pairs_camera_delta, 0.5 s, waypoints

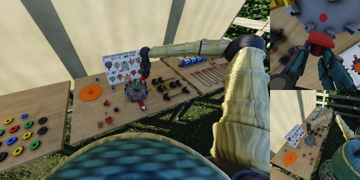R 99 -139 845, 10 56 82, -78 -47 41, 26. Base. Head -4 48. Camera 1493, 0 -67 -74

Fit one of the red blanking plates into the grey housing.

position x=+0 y=+13 z=+13 rotation rx=+0.0 ry=-0.1 rz=+0.0 grip=-9 | base forward=+0 left=+0 turn_left=+0.0
